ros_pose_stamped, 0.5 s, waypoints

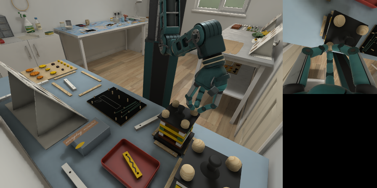R 467 189 167, 4 -12 -99, -60 -79 7, 12, tips 0 -14 153, 14 8 151, -12 7 153. Base. Camera 899 75 501, -80 -17 -58, -23 97 3
pose: {position: {x: 0.4668, y: 0.1891, z: 0.1669}, orientation: {x: 0.946, y: -0.317, z: 0.037, w: 0.052}}
gripper: {position: 0.0122}
thumb: {thumb_x: 0.0000, thumb_y: -0.0140, thumb_z: 0.1529}
index: {index_x: 0.0135, index_y: 0.0078, index_z: 0.1508}
middle: {middle_x: -0.0117, middle_y: 0.0068, middle_z: 0.1526}
base: {forward: 0.0000, left: 0.0000, turn_left: 0.000}

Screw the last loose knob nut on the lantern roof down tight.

pose: {position: {x: 0.4679, y: 0.1878, z: 0.1646}, orientation: {x: 0.982, y: 0.178, z: 0.008, w: 0.062}}
gripper: {position: 0.0161}
thumb: {thumb_x: 0.0000, thumb_y: -0.0160, thumb_z: 0.1522}
index: {index_x: 0.0136, index_y: 0.0079, index_z: 0.1526}
middle: {middle_x: -0.0142, middle_y: 0.0076, middle_z: 0.1522}
base: {forward: 0.0002, left: 0.0000, turn_left: 0.000}
